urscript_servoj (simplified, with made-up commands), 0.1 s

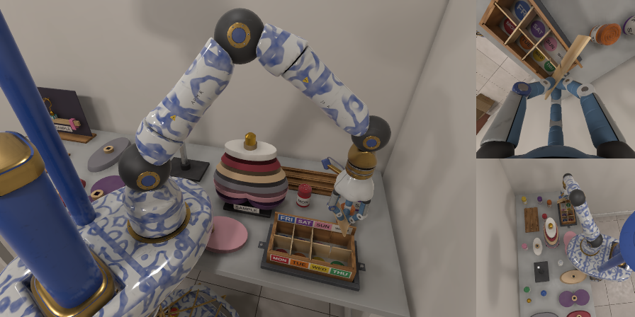R joints 29 36 -29 98 23 51 -21, 367 -371 182, 1 1 -100, 67 -74 1, 0, tips 0 -9 146, 5 4 146, -6 4 145. Torso joints 578. Base. Camera -186 -475 740, 62 51 -60, 63 -78 -2
servoj([0.5106, 0.6317, -0.5101, 1.7188, 0.3999, 0.8912, -0.3616])
rq_move(255)
set_thumb([0.000, -0.009, 0.146])
set_index([0.005, 0.004, 0.146])
set_middle([-0.006, 0.004, 0.145])
set_torso([0.578])
set_base([0.000, 0.000, 0.0000])

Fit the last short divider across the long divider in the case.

servoj([0.5312, 0.6389, -0.5413, 1.7841, 0.4361, 0.8423, -0.2888])
rq_move(213)
set_thumb([0.000, 0.013, 0.132])
set_index([-0.020, -0.012, 0.123])
set_middle([0.019, -0.011, 0.124])
set_base([0.000, 0.000, -0.0001])
